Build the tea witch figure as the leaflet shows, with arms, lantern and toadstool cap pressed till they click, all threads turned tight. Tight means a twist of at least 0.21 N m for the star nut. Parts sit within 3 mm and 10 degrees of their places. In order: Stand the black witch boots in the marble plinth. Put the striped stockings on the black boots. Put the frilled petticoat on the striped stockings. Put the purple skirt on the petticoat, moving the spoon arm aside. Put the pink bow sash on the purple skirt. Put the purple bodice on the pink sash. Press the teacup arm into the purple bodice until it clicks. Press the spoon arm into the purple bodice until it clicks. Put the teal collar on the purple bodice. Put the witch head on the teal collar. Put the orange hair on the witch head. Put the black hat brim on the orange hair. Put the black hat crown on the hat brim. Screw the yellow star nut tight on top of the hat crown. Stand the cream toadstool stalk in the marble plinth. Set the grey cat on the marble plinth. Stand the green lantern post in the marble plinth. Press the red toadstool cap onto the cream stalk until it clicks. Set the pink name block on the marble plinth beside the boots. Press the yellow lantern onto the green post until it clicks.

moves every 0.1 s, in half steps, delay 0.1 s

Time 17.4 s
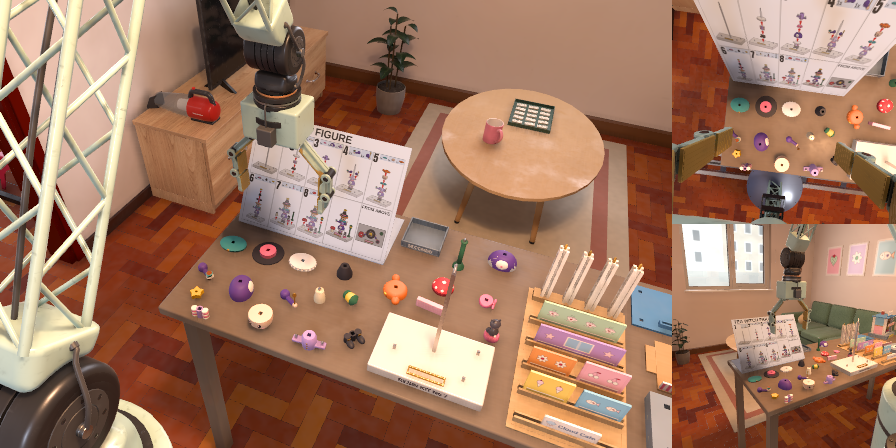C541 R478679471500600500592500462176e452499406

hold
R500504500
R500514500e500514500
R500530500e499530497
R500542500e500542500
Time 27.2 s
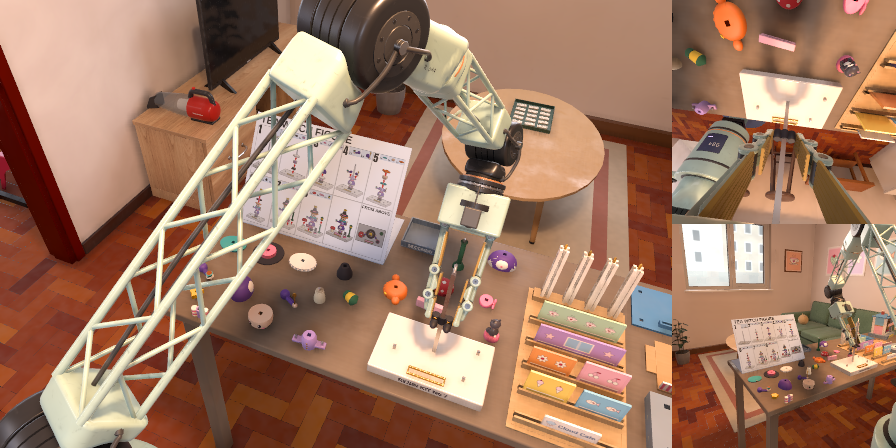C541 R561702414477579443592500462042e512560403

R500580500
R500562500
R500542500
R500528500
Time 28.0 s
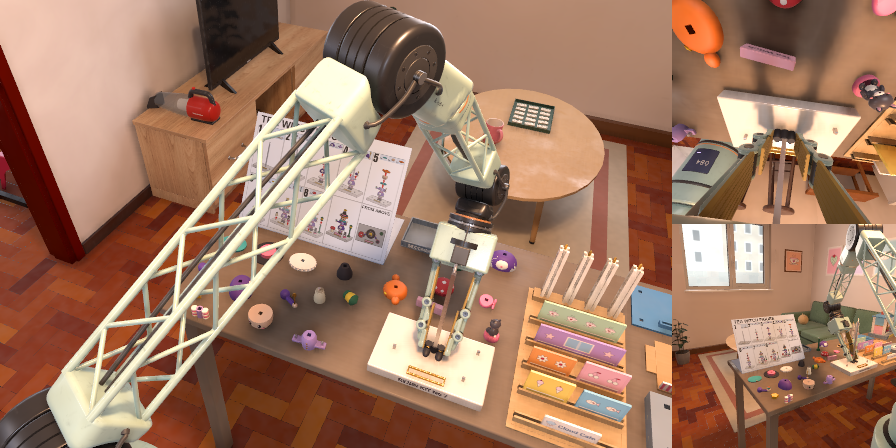C541 R561724414477580444592500462042e518571409

R500502500500500500517
hold
hold
hold
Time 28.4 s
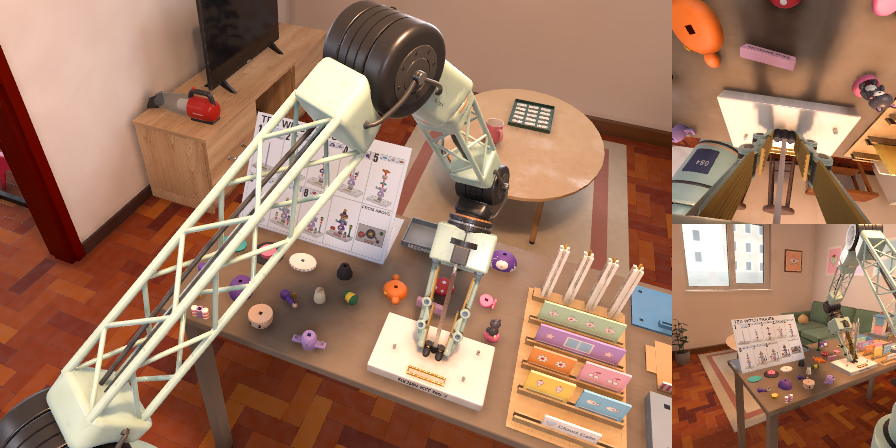C541 R561724414477580444592500462042e518571409

hold
hold
R501488510
R504468525
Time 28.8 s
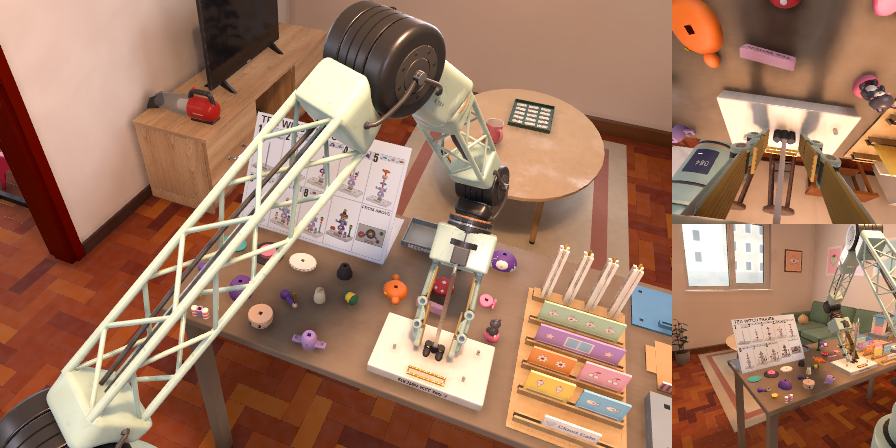C541 R561725414477580444592500462059e518571409

R492452546500500500508
R467446562500498500500
R439458566
R416478558500498500500
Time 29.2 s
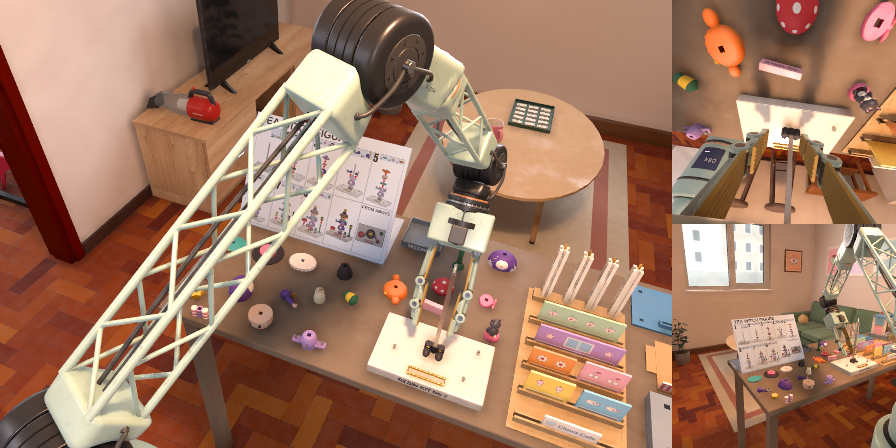C541 R560717421477580445593500462061e513567411

R402494545499498502500
R395500534499498502500
R394506529501498503500
R392506523
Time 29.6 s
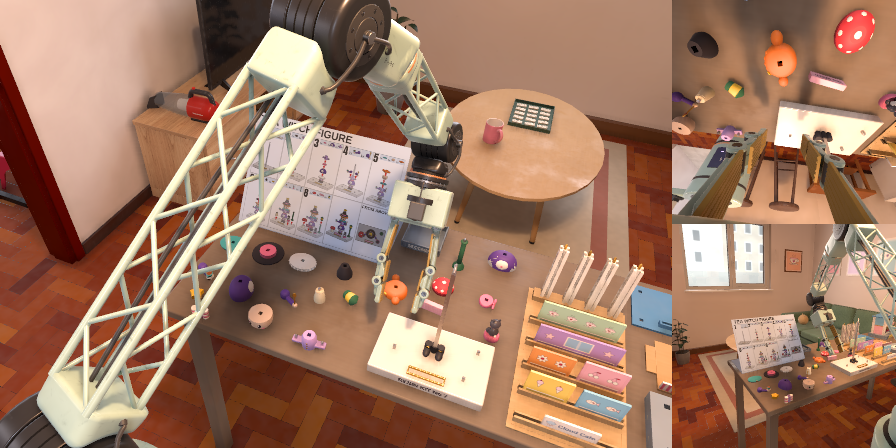C541 R538713434480580443594499465067e500562418

R391506521501500503500
R390508515
R389510513
R389510512501500505500
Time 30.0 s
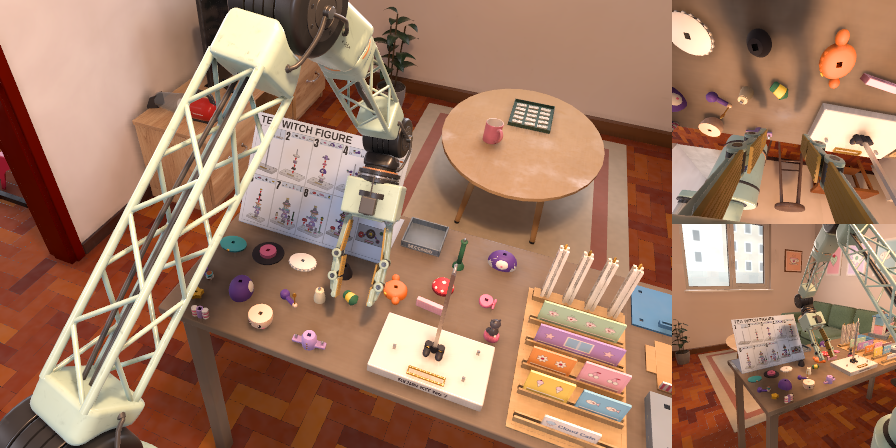C541 R518714438482580443594498467067e486557423

R391510513
R391508514500500504500
R391508513
R389510512
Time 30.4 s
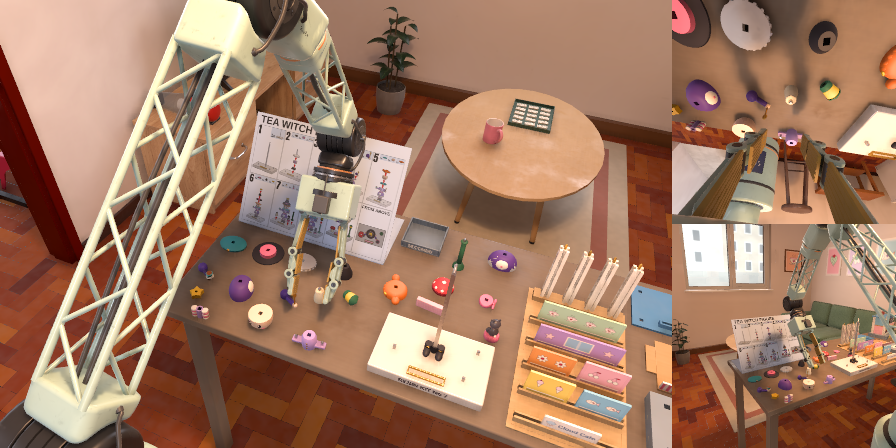C541 R491716441483580442595498469067e473554427

R390510511502500504500
R389510512
R389510513
R391510513500500504500
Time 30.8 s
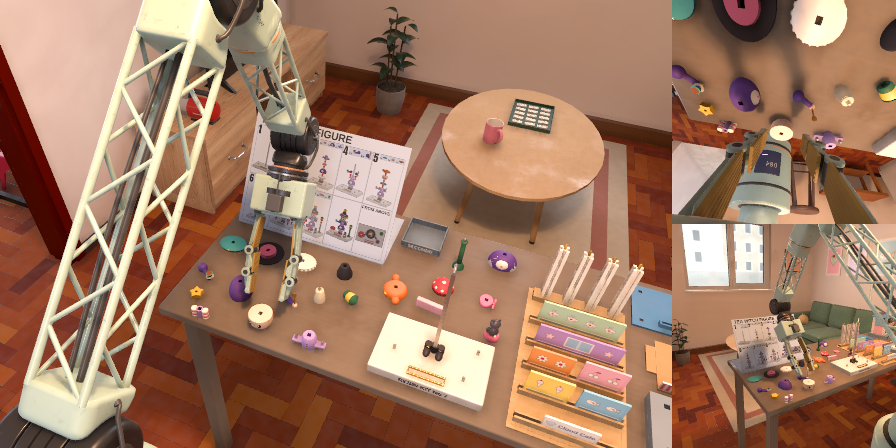C541 R467718444484580442596498471067e458552431

R391510513
R394510513
R409508510501502505500
R432506507
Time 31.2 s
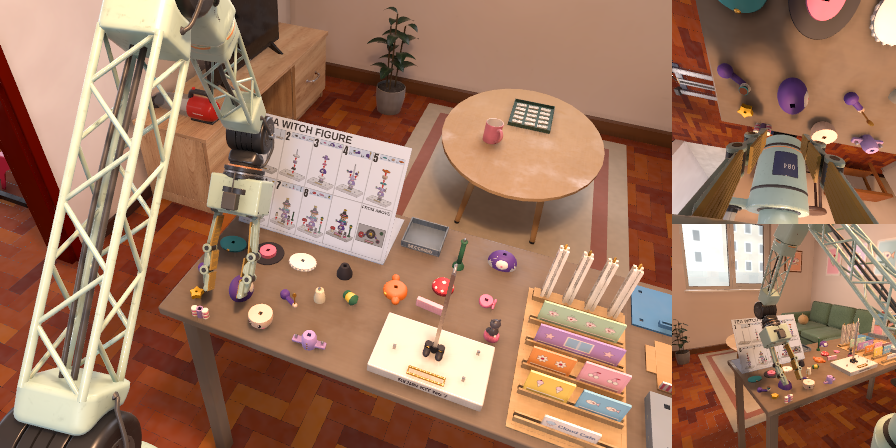C541 R444720447485580442596498472067e443552436

R461504503
R484502500
R497502501501502503500
hold
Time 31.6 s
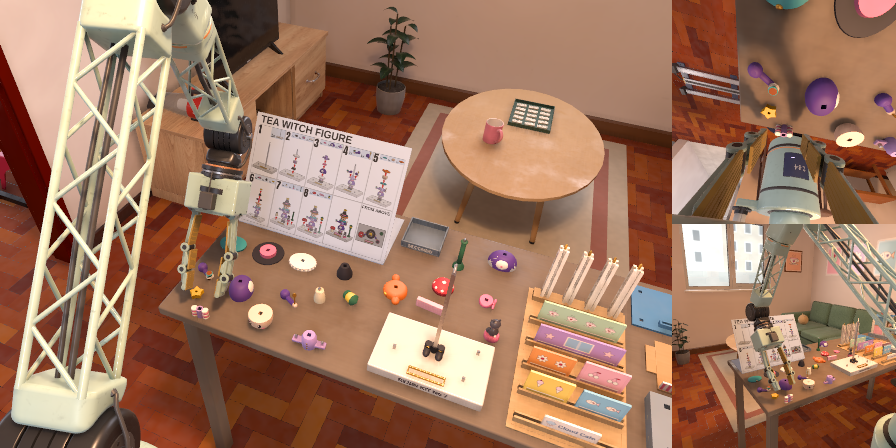C541 R434721448484580442596499472067e438552437

R500500500
R500508493
R496522484
R492534477
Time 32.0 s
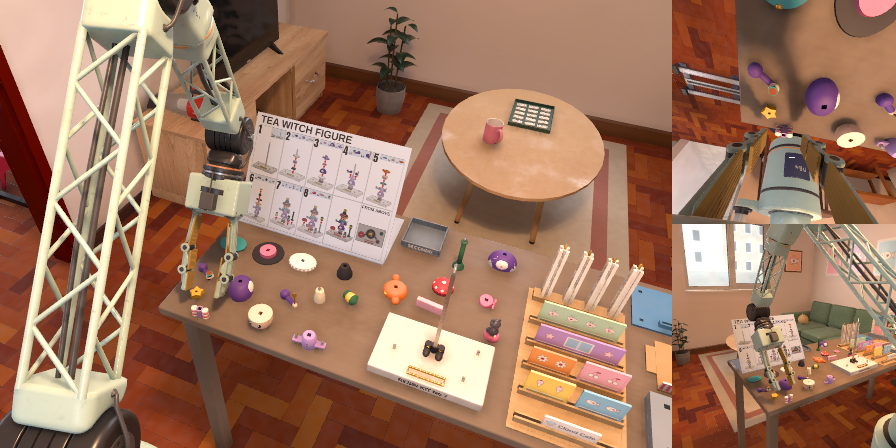C541 R434722447483580442596500472067e438552437

R492534474
R494530478
R496524484
R495516488
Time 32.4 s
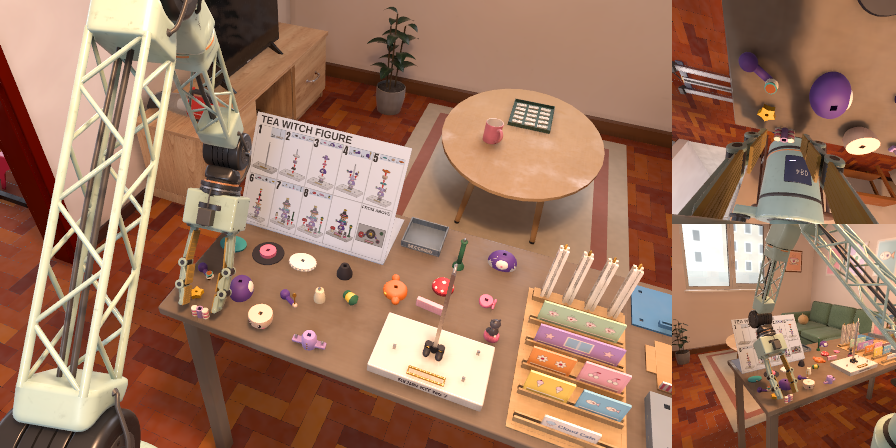C541 R432729442483580442596500472067e438556440

hold
hold
hold
hold
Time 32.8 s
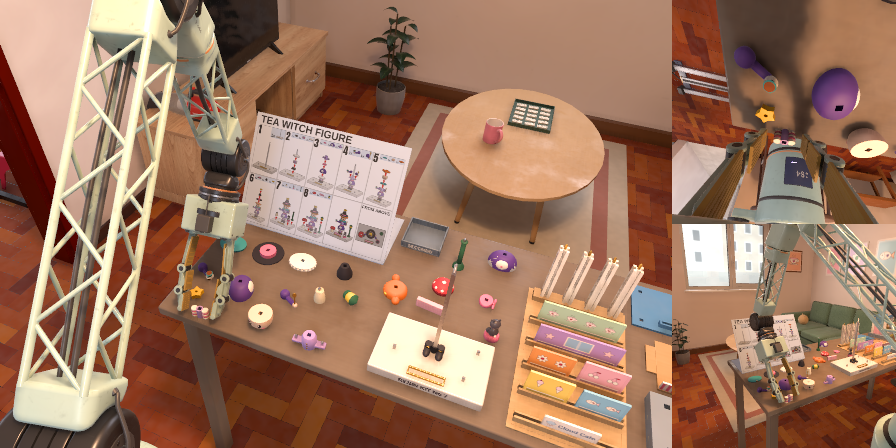C541 R432731441483580442596500472067e438556441

R500500500500500500468
hold
hold
hold
hold
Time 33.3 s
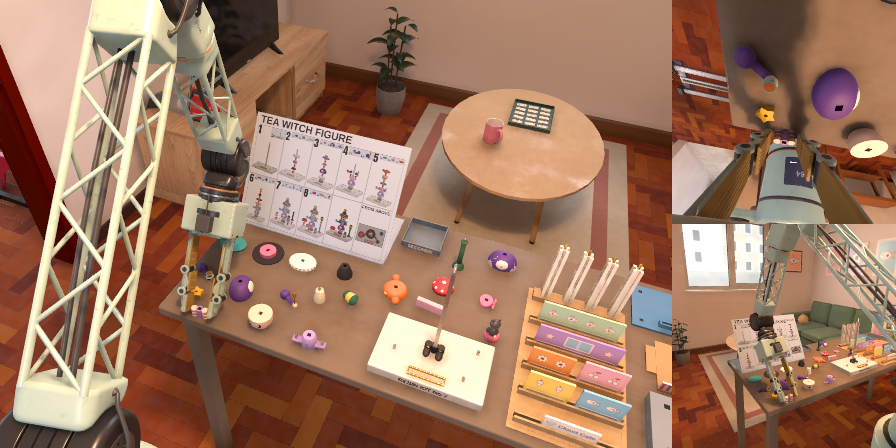C541 R432731441483580442596500472042e438556441

hold
R505488499
R516464496
R536442489
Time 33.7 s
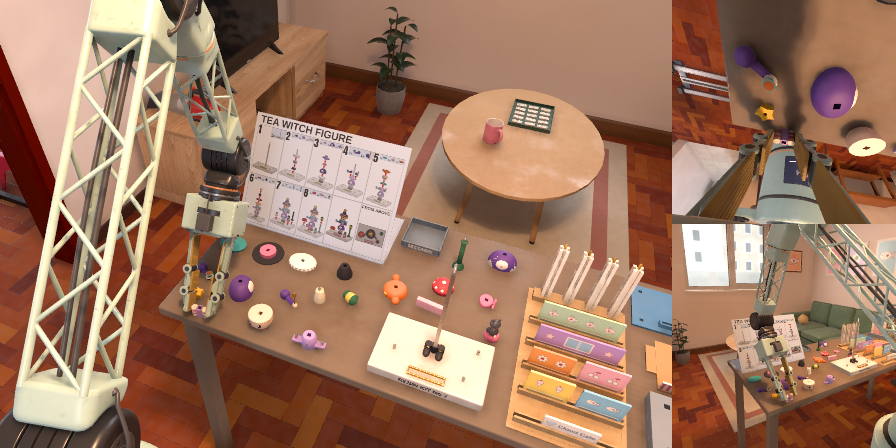C541 R432730441483580442596500472040e438556440

R559428481
R576428477497502501500
R584432474496502500500
R588440472
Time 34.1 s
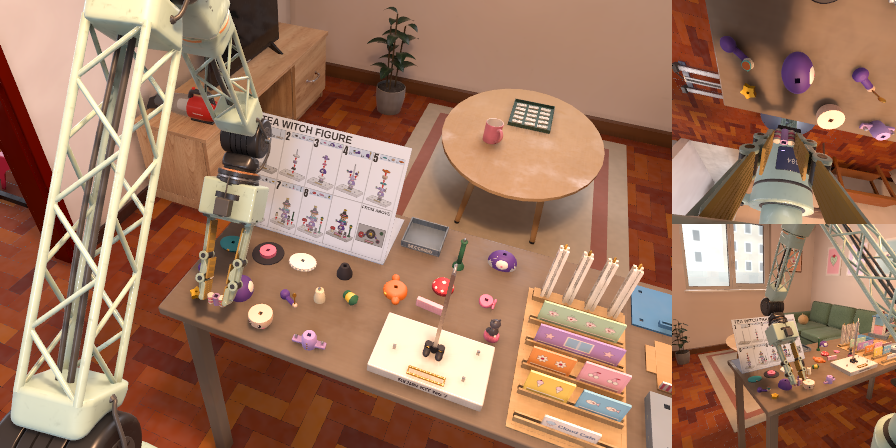C541 R443716437482581444595501470040e445545428

R589442473495500497500
R589442473
R589442473497500498500
R592442472
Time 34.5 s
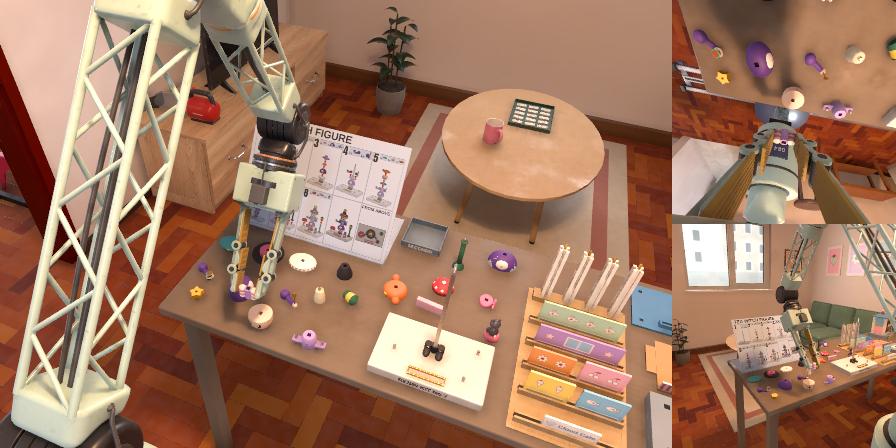C541 R465701431480581444595501468040e455538415

R592444472
R589444473495500497500
R589442473
R592442472
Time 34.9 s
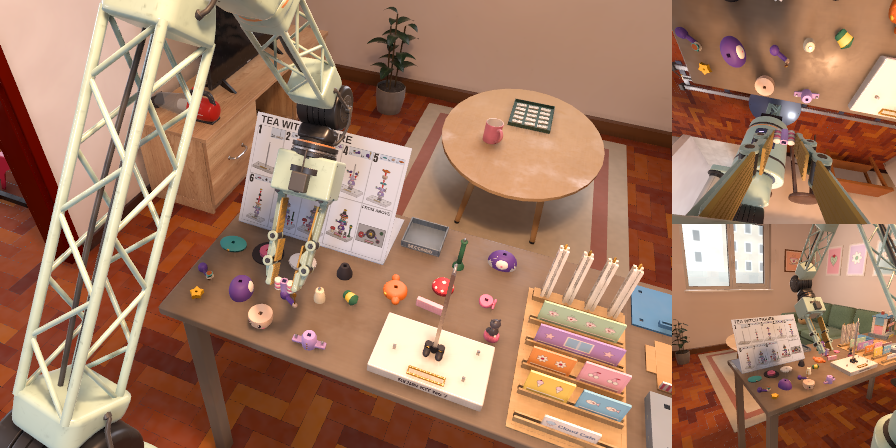C541 R484688425479581445594502466040e462533404

R590442471495500497500
R591444474
R592446477
R595448479497500498500
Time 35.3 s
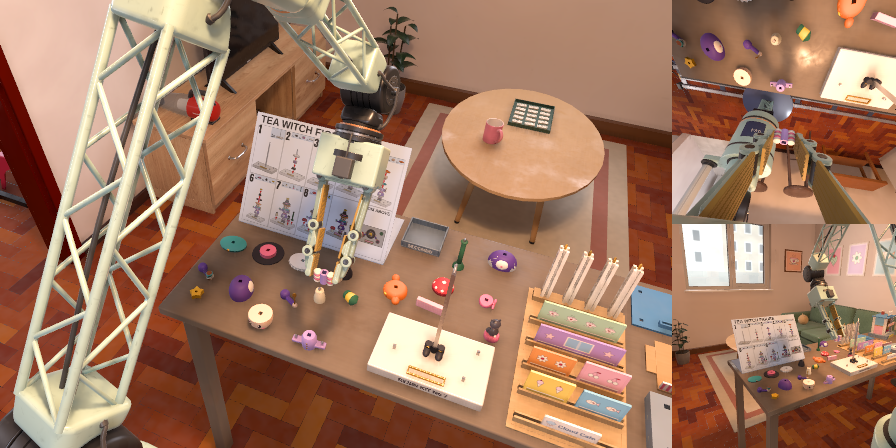C541 R504676419478581445594501465040e469530395

R597452480
R600456482
R602460487495500497500
R604464491
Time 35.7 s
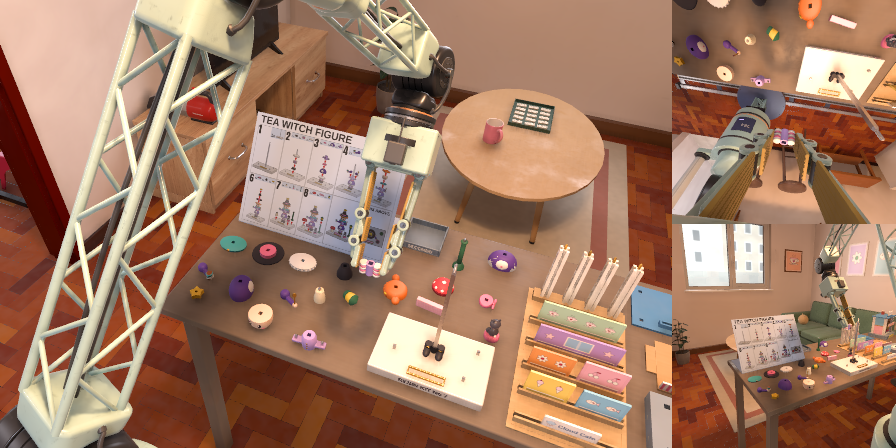C541 R525665415477581446593502463040e477531389

R607470494495500497500
R605472498497500498500
R603478501
R591482502497500498500
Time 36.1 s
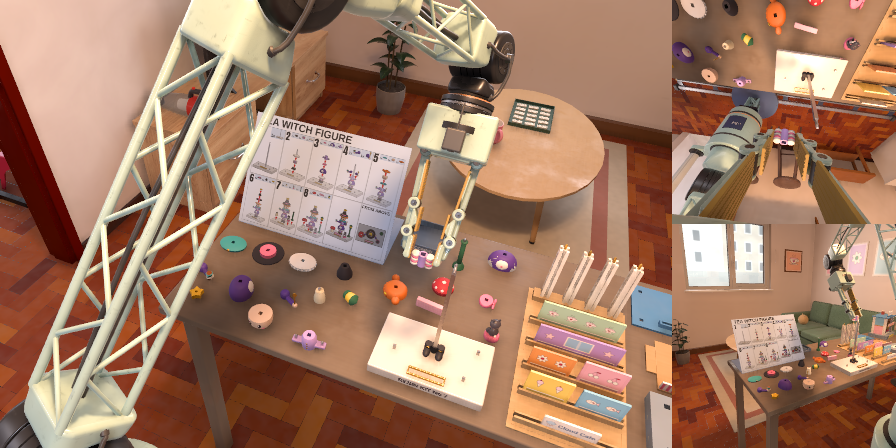C541 R548658414476580445592501461040e488536389

R568488502
R539494500
R516498500
R503502502
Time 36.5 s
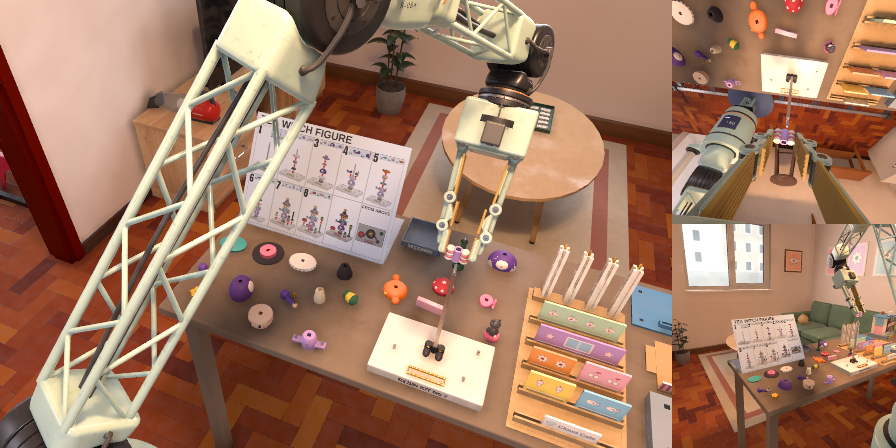C541 R561655414476580445592501461040e498542391

hold
hold
hold
R500506500
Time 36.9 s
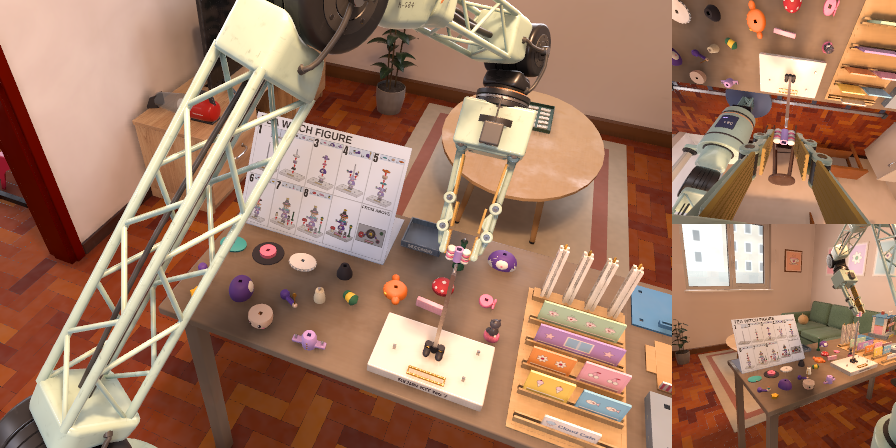C541 R561656415477580444592500462040e497542391

R502514501
R502524501
R500530500
R500532500
